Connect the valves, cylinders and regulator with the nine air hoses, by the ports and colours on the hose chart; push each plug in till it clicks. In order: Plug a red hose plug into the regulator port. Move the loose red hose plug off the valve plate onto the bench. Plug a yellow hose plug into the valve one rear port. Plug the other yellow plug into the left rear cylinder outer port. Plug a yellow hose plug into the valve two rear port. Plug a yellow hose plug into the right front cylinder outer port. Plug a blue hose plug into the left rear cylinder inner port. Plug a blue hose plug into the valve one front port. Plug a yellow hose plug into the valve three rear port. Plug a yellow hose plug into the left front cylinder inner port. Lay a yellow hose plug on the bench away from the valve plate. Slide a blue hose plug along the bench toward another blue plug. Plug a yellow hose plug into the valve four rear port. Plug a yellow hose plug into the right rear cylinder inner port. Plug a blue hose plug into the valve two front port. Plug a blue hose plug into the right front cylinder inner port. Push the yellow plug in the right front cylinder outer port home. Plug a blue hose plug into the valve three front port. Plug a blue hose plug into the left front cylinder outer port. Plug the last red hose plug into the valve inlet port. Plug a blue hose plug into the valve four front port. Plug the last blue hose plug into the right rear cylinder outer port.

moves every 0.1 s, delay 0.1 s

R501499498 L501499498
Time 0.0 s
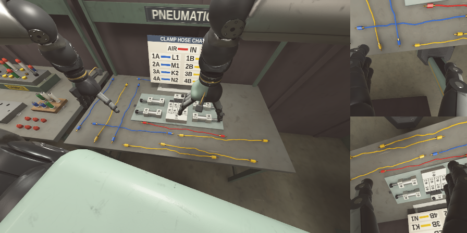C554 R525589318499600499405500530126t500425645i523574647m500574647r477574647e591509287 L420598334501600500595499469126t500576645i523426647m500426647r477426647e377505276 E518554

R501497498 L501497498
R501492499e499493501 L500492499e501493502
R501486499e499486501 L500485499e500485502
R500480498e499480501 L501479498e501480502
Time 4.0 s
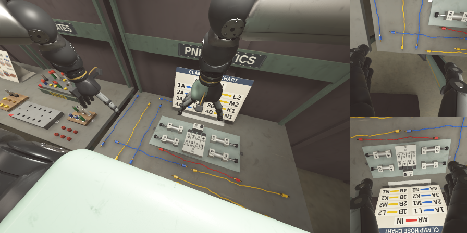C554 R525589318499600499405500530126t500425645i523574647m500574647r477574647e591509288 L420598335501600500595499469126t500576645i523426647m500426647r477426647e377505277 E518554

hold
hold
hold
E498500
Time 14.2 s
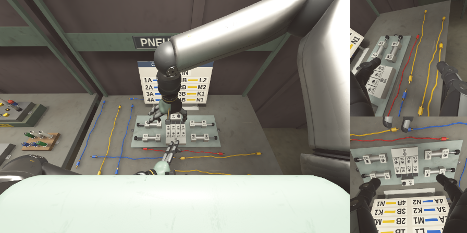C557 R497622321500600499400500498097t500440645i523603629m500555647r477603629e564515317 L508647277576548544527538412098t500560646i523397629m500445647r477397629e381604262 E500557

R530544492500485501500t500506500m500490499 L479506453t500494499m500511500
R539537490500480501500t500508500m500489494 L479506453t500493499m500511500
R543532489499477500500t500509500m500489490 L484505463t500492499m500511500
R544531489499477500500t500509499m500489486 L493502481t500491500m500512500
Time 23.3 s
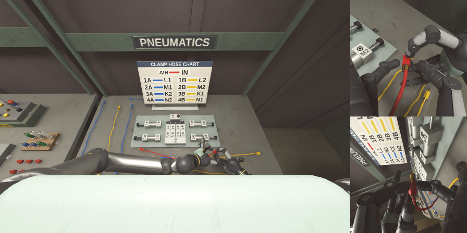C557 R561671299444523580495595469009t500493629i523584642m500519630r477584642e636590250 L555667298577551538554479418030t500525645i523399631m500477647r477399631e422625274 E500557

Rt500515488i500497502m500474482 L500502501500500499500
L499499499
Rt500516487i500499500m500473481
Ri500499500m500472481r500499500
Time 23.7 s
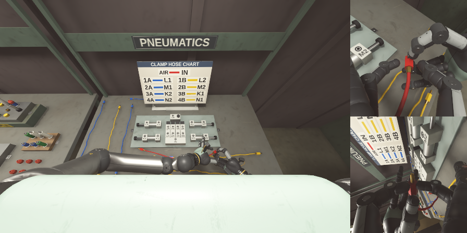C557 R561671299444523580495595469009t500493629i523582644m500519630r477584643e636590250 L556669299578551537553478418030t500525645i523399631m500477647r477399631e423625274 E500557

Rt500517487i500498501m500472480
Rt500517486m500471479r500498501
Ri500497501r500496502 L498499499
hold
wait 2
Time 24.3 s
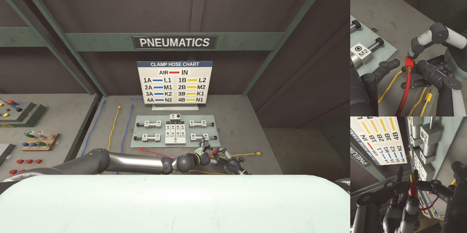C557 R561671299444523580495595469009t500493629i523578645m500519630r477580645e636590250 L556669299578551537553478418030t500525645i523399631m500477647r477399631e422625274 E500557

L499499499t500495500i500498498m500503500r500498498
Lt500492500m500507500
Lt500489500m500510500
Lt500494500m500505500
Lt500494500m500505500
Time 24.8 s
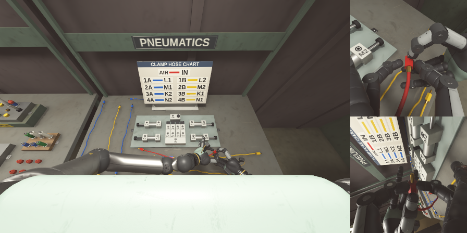C557 R561671299444523580495595469009t500493629i523578645m500519630r477579645e636590250 L556669299578551537553478418014t500517645i523400632m500485647r477400632e422625274 E500557

Lt500496498m500505498
Lt500487494i500500499m500519491r500500499
Lt500477488i500503502m500532481r500503502
Lt500474486i500505504m500536478r500505504
Lt500473485i500505504m500537476r500505504
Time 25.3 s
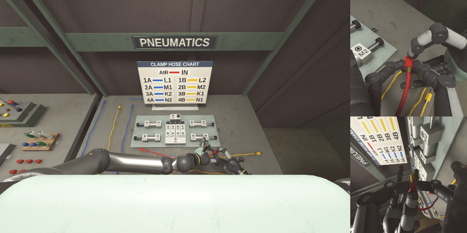C557 R561671299444523580495595469009t500493629i523578645m500519630r477579645e636590250 L556669299578551537553478418008t500514644i523405635m500488645r477405635e422625274 E500557

Li500503502m500538475r500503502
Li500503502r500502502
Lm500537476r500502501
Rt500509494m500483491 Li500503502r500502501
Rt500500499m500499500
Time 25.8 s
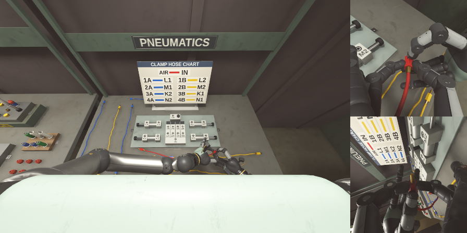C557 R561671299444523580495595469009t500493629i523578645m500519630r477579645e636590250 L556669299578551537553478418008t500514644i523410639m500488645r477411640e422625274 E500557

Rt500499500m500501500
Rt500499500
Rt500499500m500501500
Rt500498500m500502500
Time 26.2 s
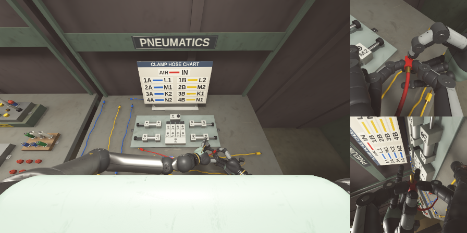C557 R561671299444523580495595469011t500492629i523578645m500520630r477579645e636590250 L556669299578551537553478418008t500513644i523412641m500488645r477416643e422625274 E500557

Rt500494500i500502499m500505500r500502499
Rt500487500i500512494m500506500r500512493
Rt500487500i500514492m500504500r500516490
Ri500517490m500501500r500516490 Lt500474485i500501501m500538475
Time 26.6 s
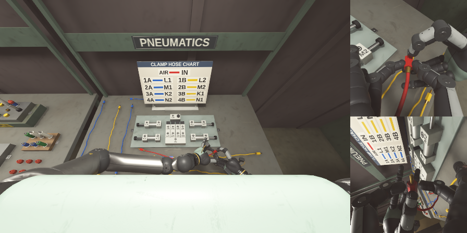C557 R561671299444523580495595469023t500484629i523584642m500525630r477585641e636590250 L556669299578550537553478418008t500513644i523412641m500488645r477416643e422625274 E500557

Ri500514490m500499500r500512491
Ri500510492m500498500r500508494
Rm500497500r500504496 Li500499499m500539474
hold
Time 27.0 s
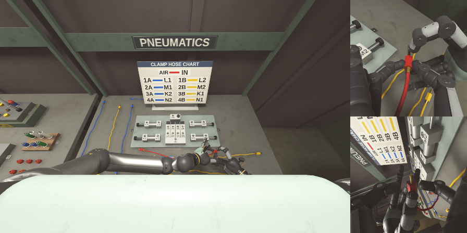C557 R561671299444523580495595469029t500477629i523598633m500524630r477599633e636590250 L556669299578551537553478418008t500513644i523413641m500488645r477416643e422625274 E500557

Ri500507494m500498500r500504497
Rr500502498e502499490 Lt500473485i500502501
Ri500504496r500504497e503498483
Rr500502498e503498482 Li500504502
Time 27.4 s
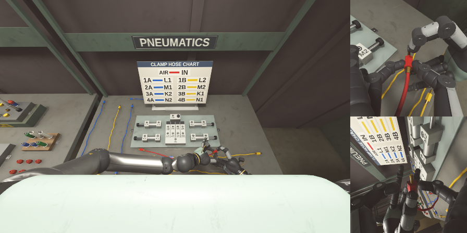C557 R561671299444523580495595469028t500477629i523603629m500522630r477601631e637590248 L556669299578551537553478418008t500513644i523413641m500488645r477416643e422625274 E500557

Re502498485
Re502499485 Li500503502
Rr500502498e502498485 Li500503502
Rr500503497e501499485
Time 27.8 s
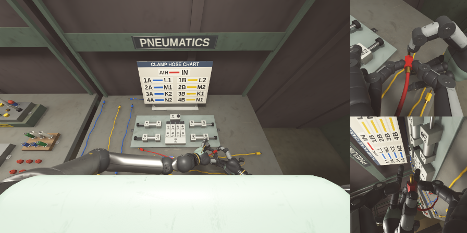C557 R561671299444523580495595469027t500477629i523602629m500522630r477600631e638589241 L556669299578551537553478418008t500513644i523417643m500488645r477416643e422625274 E500557

Re500499486 Li500500499
Re500499486
Re500499485 Li500500499
R501499499e500499486 Li500504502
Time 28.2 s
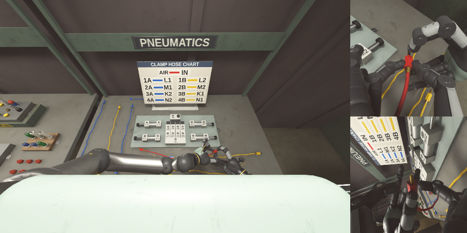C557 R561671299444523580495595469027t500477629i523602629m500522630r477600631e638589235 L556669299578551537553478418008t500513644i523418643m500488645r477416643e422625274 E500557

R507498502500499500500e502495494
R515498505500497499500 L498499499
R524498504500493499500 L494499497502501502500
R532498501500487499500 L488499495505503505500
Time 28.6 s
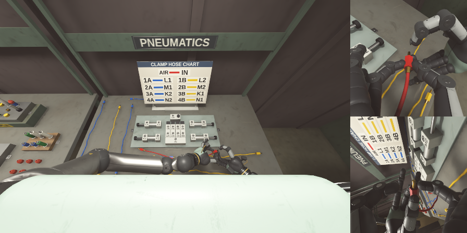C557 R566671300442524578496595469027t500477629i523602629m500522630r477600631e639587232 L556669299578551537553479418008t500513644i523422645m500488645r477416643e422625275 E500557

R540498496500479499500 L481500495512508510500
R547498492499473499500 L477501496518512516500e489487517
R552498490499470499500 L475502497520515520500
R550498490500471499500 L477502498519515519500
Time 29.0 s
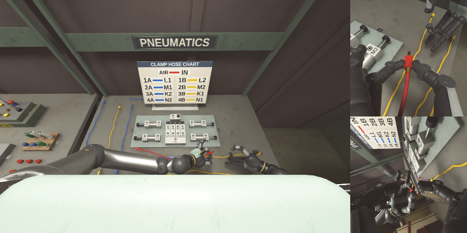C557 R584670298420525555508595469027t500477629i523602629m500522630r477600631e644576237 L547669297573557538543505410008t500513644i523422645m500488645r477416643e418622278 E500557

R545497491500475499500 L480502497517514517500
R537497492500478499500 L483502497514513515500
R531498493500481499500 L484501498512512513500e498488515
R524497496500486496500 L486501498509510511500e499489514
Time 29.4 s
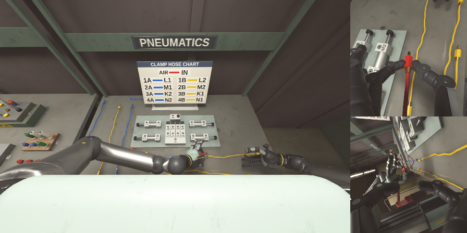C557 R602670294406526523519594473027t500477629i523602629m500522630r477600631e644574243 L539671296565566538519535408008t500513644i523422645m500488645r477416643e415616284 E500557

R516497497500491493500 L489501498507508509500
R513497497500493491500 L490500498507507508500
R513498496500493490500 L490500498507507508500
R514498496500493490500 L491500498507508508500
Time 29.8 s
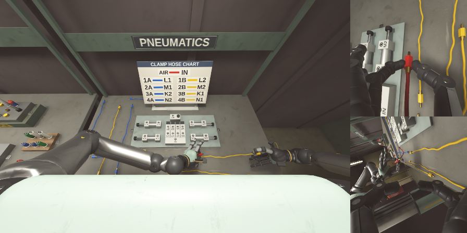C557 R610669293407535510532592476027t500477629i523602629m500522630r477600631e644569249 L535671295560570538502547412008t500513644i523422645m500488645r477416643e414612289 E500557

R514497498500495484500 L486501498509512512500
R512496498501497476500 L481502497512516516500e499486514
R512495496501497470500 L477502498514519519500e500484516
R512496494500497469500 L476502497514521520500e500486513
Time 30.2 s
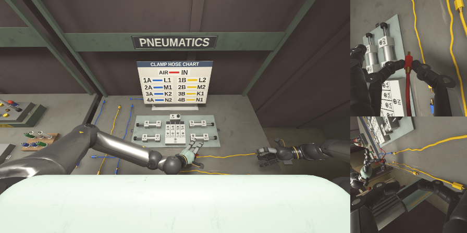C557 R617669292420560506558579479027t500477629i523602629m500522630r477600631e646559248 L528672294553576538474557422008t500513644i523422645m500488645r477416643e413608293 E500557

R512496496500497470500e502485471 L477503497512522520500e499491508
R513496497500496469500e500487477 L477503497511523520500e500496503
R514497497499496469500 L477503499511523520500e501501499
R513496500499497470500 L477503498510523520500e503507495
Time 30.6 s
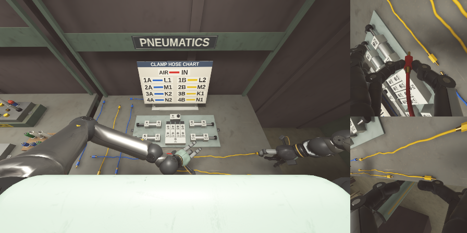C557 R624668290454589502587546483027t500477629i523602629m500522630r477600631e647551235 L519673294541583537435555449008t500513644i523422645m500488645r477416643e413602299 E500557

R512498499499497469500 L477503497509524520500e506511493
R513498498499497469500 L478503497508524520500e510513493
R509498498499498478500 L478503498507524520500e516513495
L478504498506525520500e522506503
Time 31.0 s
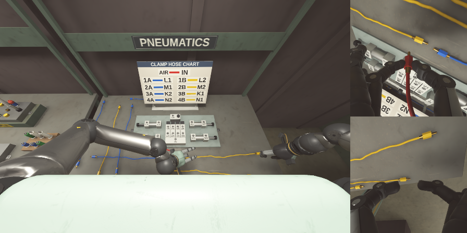C557 R631668290496600500599504487027t500477629i523602629m500522630r477600631e647550232 L509675292529589535408536484008t500513644i523422645m500488645r477416643e415604298 E500557

R500500500500500498500 L478505499504525520500e529489520
L478505500503525520500e535471533
L480504512503520517500e525461535
L482503528502515513500e510456529
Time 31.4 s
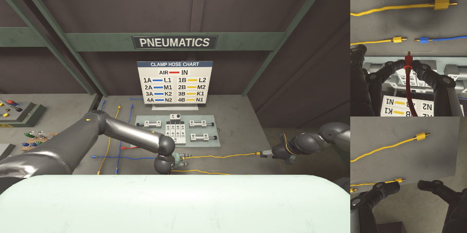C557 R631668290500600500599500488027t500477629i523602629m500522630r477600631e647550233 L500677292516593532403509522008t500513644i523422645m500488645r477416643e424599305 E500557

L488502538500508508500e495462520
L494500542e486475509
L496500543e482486502
L497499543e483492499
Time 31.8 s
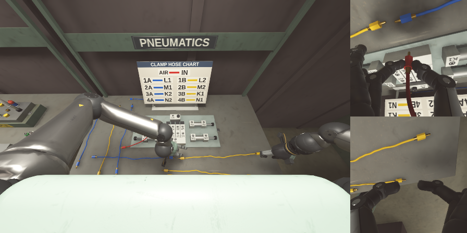C557 R631668290500600500599500488027t500477629i523602629m500522630r477600631e647550233 L496678309511594532405500532008t500513644i523422645m500488645r477416643e424584313 E500557

L498499544500500500500
L498499543
L498499543
L497499543
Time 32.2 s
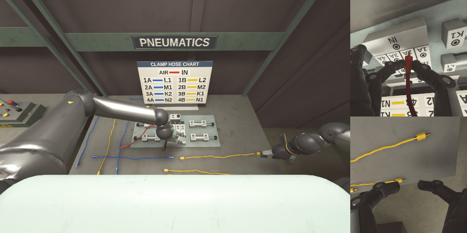C557 R631668289500600500599500488027t500477629i523602629m500522630r477600631e647550233 L495677329511594532405500533008t500513644i523422645m500488645r477416643e418581313 E500557

L497500544e502490504
L497499543500500500500
L497498543
L498499542
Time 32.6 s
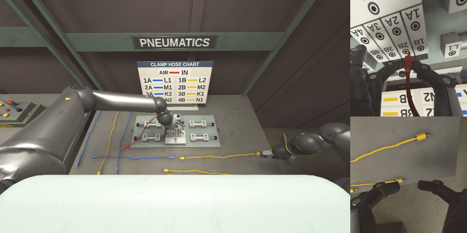C557 R631668289500600500599500488027t500477629i523602629m500522630r477600631e648550233 L494678348511594532405500533008t500513644i523422645m500488645r477416643e419577315 E500557

L499500542
L499502539
L501504532500500500500
L504506525
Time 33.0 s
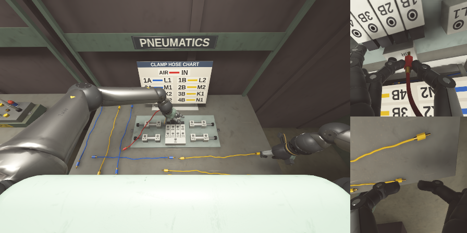C557 R631668289500600500599500488027t500477629i523602629m500522630r477600631e647550233 L494679368511594531406500533008t500513644i523422645m500488645r477416643e425576316 E500557

L504505515e516501503
hold
hold
hold
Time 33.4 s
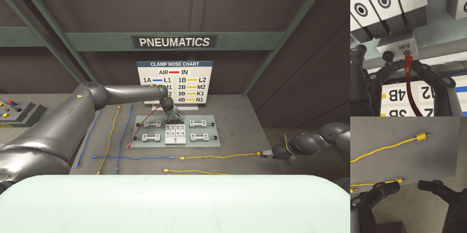C557 R631668289500600500599500488027t500477629i523602629m500522630r477600631e647550232 L495680372511594532406500533008t500513644i523422645m500488645r477416643e429576317 E500557

L498499499
hold
L499500499
R499499499 L499500499
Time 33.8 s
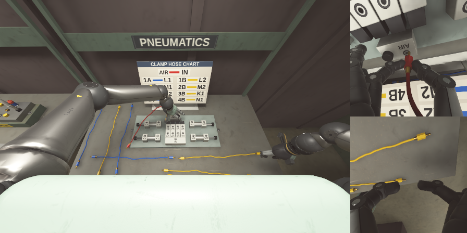C557 R631667289500600500599500488027t500477629i523602629m500522630r477600631e647550233 L495680372511594532406500533008t500513644i523422645m500488645r477416643e429576317 E500557

hold
hold
L501497501500499499500
L503495503500499498500
L503496502500500498500
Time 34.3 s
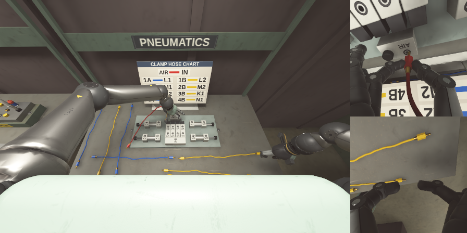C557 R631667289500600500599500488027t500477629i523602629m500522630r477600631e647550233 L495680373512594532405501532008t500513644i523422645m500488645r477416643e429576317 E500557

hold
hold
hold
hold
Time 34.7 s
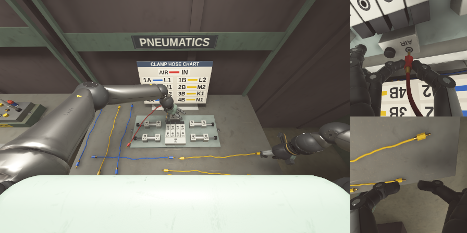C557 R631667289500600500599500488027t500477629i523602629m500522630r477600631e647550232 L496679373513594532405502532008t500513644i523422645m500488645r477416643e429576317 E500557

hold
L499498498
hold
hold
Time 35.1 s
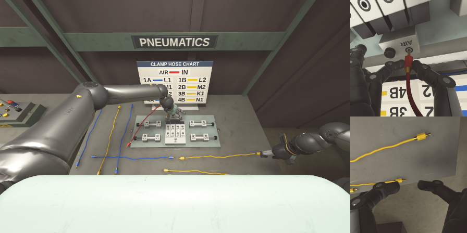C557 R631667289500600500599500488027t500477629i523602629m500522630r477600631e647550232 L496679373513594532405502532008t500513644i523422645m500488645r477416643e429576317 E500557

hold
L499501500
L499503501
L500504500
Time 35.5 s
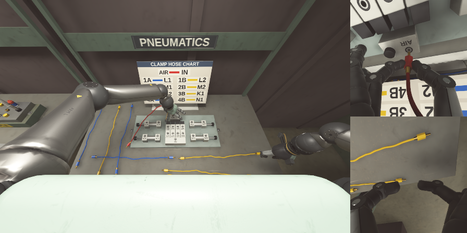C557 R631667289500600500599500488027t500477629i523602629m500522630r477600631e647550233 L496679373513594532405502532008t500513644i523422645m500488645r477416643e429576317 E500557

L500503500
L499503499
L499504499
L499505499
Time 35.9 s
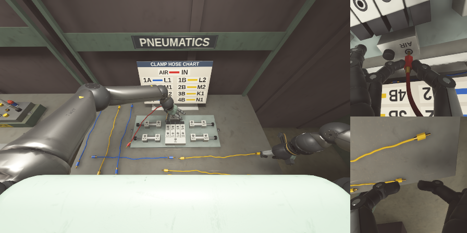C557 R631667289500600500599500488027t500477629i523602629m500522630r477600631e647550232 L496682374513594532405502532008t500513644i523422645m500488645r477416643e430578317 E500557

L499504498
L499502498
hold
hold
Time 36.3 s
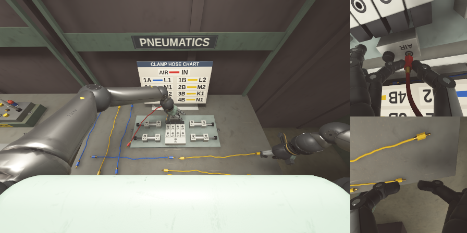C557 R631667289500600500599500488027t500477629i523602629m500522630r477600631e647550233 L496683374513594532405502532008t500513644i523422645m500488645r477416643e430578317 E500557

L498505499
L498508498
L498510497
L498509498
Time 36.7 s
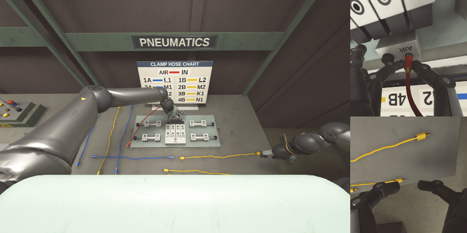C557 R631667289500600500599500488027t500477629i523602629m500522630r477600631e647550233 L496684374513594532405502532008t500513644i523422645m500488645r477416643e431579317 E500557

L498511497
L498513497t500472484m500540473
L498513497m500541472
L498510497
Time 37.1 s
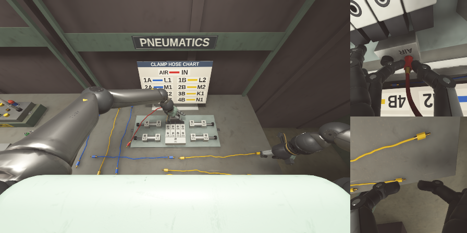C557 R631668290500600500599500488027t500477629i523602629m500522630r477600631e647550234 L496686374513594533405502532007t500513644i523422645m500488645r477416643e431580317 E500557

Lt500471483m500542471
hold
Lm500542470
hold
Lm500542471
L498506497t500480489i500494497m500532481r500492495
L499503498t500497498i500483490m500509496r500486490
L499503498t500510501i500482489m500492501r500488491
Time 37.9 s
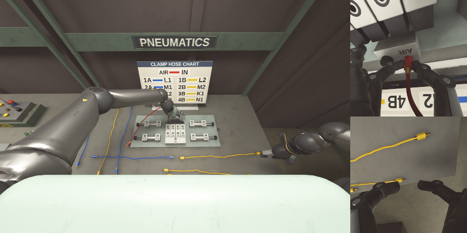C557 R631668290500600500599500488027t500477629i523602629m500522630r477600631e647550234 L496686374514594533405502532007t500513644i523421645m500488645r477415642e431580317 E500557

L498502498t500512502i500487491m500488502r500487489
L498496498t500512501i500488491m500487502r500490491
L498487497t500507501m500493501r500490491
L497483493t500502500m500498500
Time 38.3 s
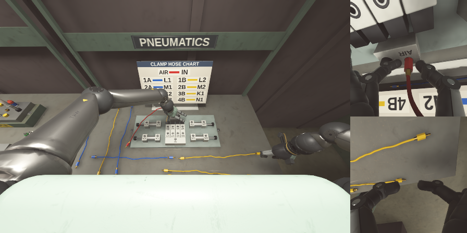C557 R631667289500600500599500488027t500477629i523602629m500522630r477600631e647550232 L496686373513594532405502533027t500523645i523403633m500478646r477404634e431580316 E500557

L496482489m500501500
L495483483r500496496e487489501
L495486476t500499500e486491500
L497492467e486496498
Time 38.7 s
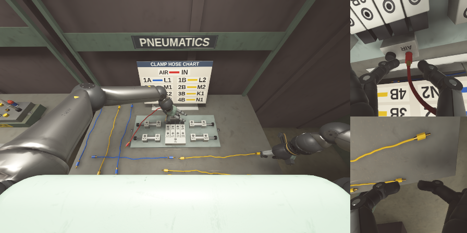C557 R631667289500600500599500488027t500477629i523602629m500522630r477600631e647550233 L495679369513594532405502532031t500525645i523397629m500476647r477401632e425576316 E500557

L500496460
L500499458
L501500458r500496496
L501500458
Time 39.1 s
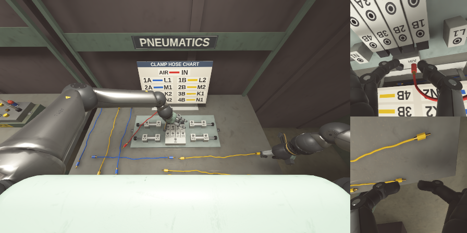C557 R631668289500600500599500488027t500477629i523602629m500522630r477600631e647550233 L495677353513594532405502532030t500525645i523397629m500477647r477401633e419576315 E500557

L501500457
L500499457501501500500r500496496e498506497
L501499458e501506498
L501500457e502507499
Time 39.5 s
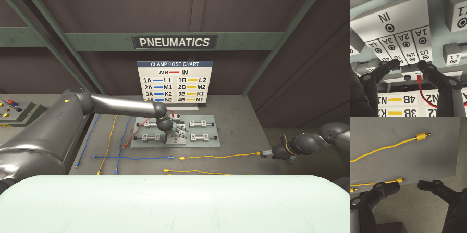C557 R631668289500600500599500488027t500477629i523602629m500522630r477600631e647550233 L496677335513594532405502533030t500525645i523397629m500477647r477402633e417579313 E500557

L501500457r500496496e506510498
L501499458e508511498
L501499459e510512499
L501500458500500499500e513513497
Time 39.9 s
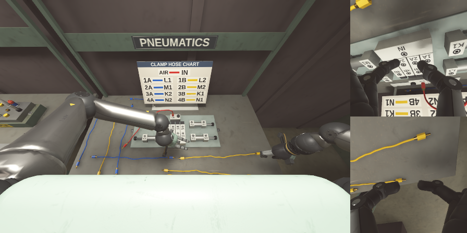C557 R631668289500600500599500488027t500477629i523602629m500522630r477600631e647550233 L497677314513594532406502533030t500525645i523397629m500477647r477402633e420585312 E500557

L501500458r500496496e518512499
L501499458e528506503
L501499460e538499507
L501500476r500493494e528496506
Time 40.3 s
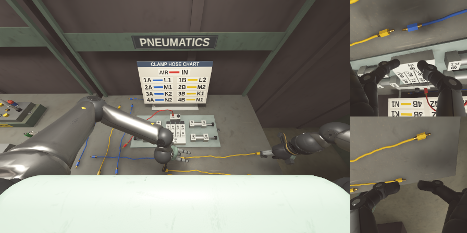C557 R631667290500600500599500488027t500477629i523602629m500522630r477600631e648550233 L498677298514594532406503533030t500525645i523397629m500477647r477402633e427588312 E500557

L500500492
Lr500496496
Lr500499499
hold
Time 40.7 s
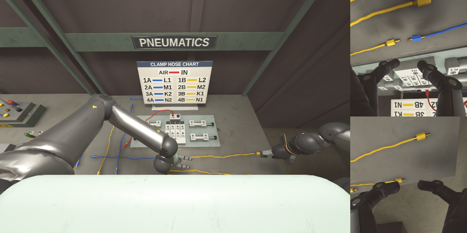C557 R631668290500600500599500488027t500477629i523602629m500522630r477600631e647550233 L498677292513594532405502533030t500525645i523397629m500477647r477397629e433587314 E500557

Lr500497497
Lt500503501m500498501r500497497
Lt500515504m500486503
Lt500530505m500467504
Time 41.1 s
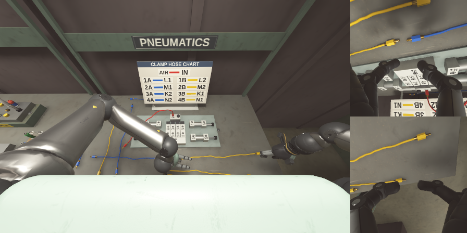C557 R631668290500600500599500488027t500477629i523602629m500522630r477600631e647550233 L498677292513594532405502532031t500525645i523397629m500476647r477399631e434587314 E500557

Lt500542501m500457500
Lt500539496m500463496
Lt500526495
Lt500514496
